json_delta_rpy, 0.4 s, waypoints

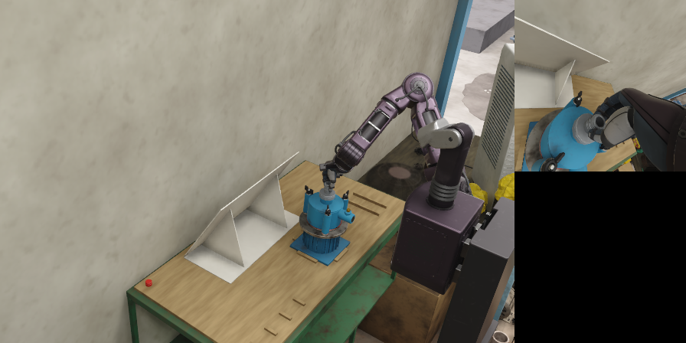R 422 -125 257, 0 0 -100, 75 -66 0, 15, tips 13 25 104, 19 54 105, 5 51 104, -9 36 47, -18 35 43. Base. Camera -239 1192 1238, 49 -68 -54, -80 -60 5

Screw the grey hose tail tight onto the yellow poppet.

{"arm": {"position": {"x": 0.9, "y": -0.4, "z": 0.7}, "rotation": {"roll": -0.3, "pitch": 0.4, "yaw": 11.5}, "grip": 0.00, "thumb": {"thumb_x": 3.2, "thumb_y": 9.0, "thumb_z": -2.0}, "index": {"index_x": -1.1, "index_y": -4.9, "index_z": -1.0}, "middle": {"middle_x": 0.0, "middle_y": -2.0, "middle_z": -1.0}, "ring": {"ring_x": -0.3, "ring_y": -0.5, "ring_z": -0.3}, "little": {"little_x": 0.6, "little_y": -0.8, "little_z": 0.5}}, "base": {"forward": 0.0, "left": 0.1, "turn_left": 0.0}}
